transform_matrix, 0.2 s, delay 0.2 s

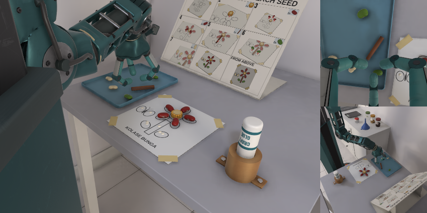R 460 -85 48, 23 -5 -97, -91 -37 -19, 27, tips 0 -22 137, 19 11 137, -19 11 137. Base. Camera -205 -182 366, 85 3 -52, 5 -100 3
matrix: 0.347 -0.910 0.225 0.460 -0.929 -0.367 -0.051 -0.085 0.129 -0.191 -0.973 0.048; gripper: 0.027; thumb: 0.000 -0.022 0.137; index: 0.019 0.011 0.137; middle: -0.019 0.011 0.137
base: 0.000 0.000 0.000

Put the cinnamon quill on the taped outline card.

matrix: 0.326 -0.945 0.019 0.476 -0.945 -0.326 -0.003 -0.088 0.009 -0.016 -1.000 0.012
